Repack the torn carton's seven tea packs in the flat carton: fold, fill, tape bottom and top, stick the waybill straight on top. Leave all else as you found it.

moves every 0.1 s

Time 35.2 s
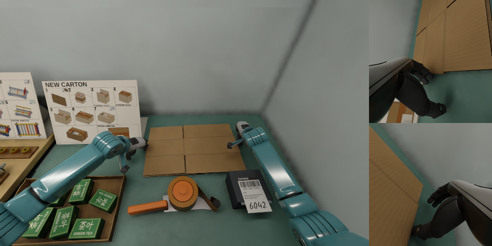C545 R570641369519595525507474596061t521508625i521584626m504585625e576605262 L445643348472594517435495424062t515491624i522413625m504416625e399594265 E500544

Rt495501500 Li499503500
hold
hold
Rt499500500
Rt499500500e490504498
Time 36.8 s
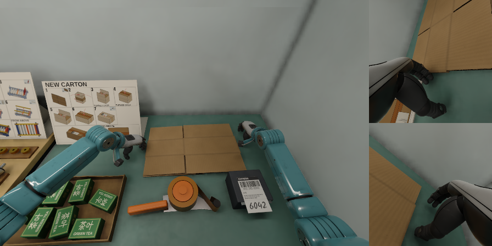C545 R571641369494596527508474596060t515509625i521584626m504585625e578605260 L444643349484599506434494425061t515491624i522415625m504416625e398591267 E500544

R504500500501496519500 L496500503492501490500
R504500500501496520500 L496500504492501491500
R503500500502496519500 L497500503492500491500
R503500500503496517500 L497500502493500491500
R502500499505496515500 L497501502494501492500
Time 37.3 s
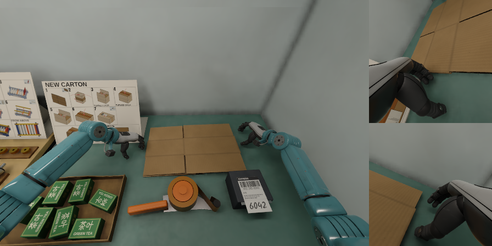C545 R572641369464589528509473596060t515509625i521584626m504585625e586602260 L443643349500600493433495426061t515491624i522415625m504416625e399589271 E500544

R501499498509496512500 L498501502495501495500
R501499497513497508500 L499501501497500497500
R500498496516498504500 L500502500
R499498495517499502500
R499499497512499501500 L500501500
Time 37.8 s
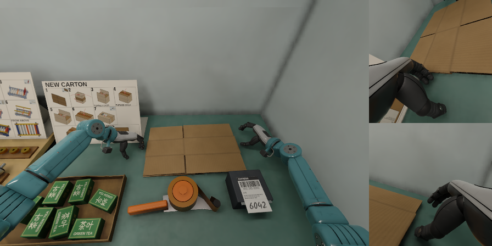C545 R572639368449573545509452587060t515509625i521584626m504585625e584605256 L443644350507599487432495427061t515491624i522415625m504416625e401589272 E500544

hold
hold
hold
R496502500 L503502500
R493503500 L506503500
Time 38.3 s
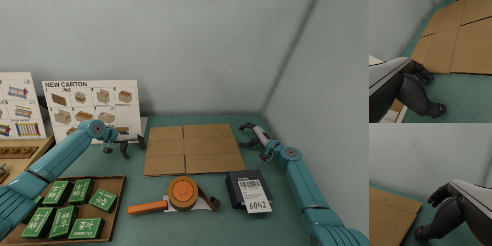C545 R571640368448571548508448585060t515509625i521584626m504585625e583606256 L443644350507599487432495427060t515491624i522416625m504417624e401589272 E500544

R491503500 L508504499m500499501
R490502499 L507504499499500500500
L505503499
R498501500 Lm500496502
hold
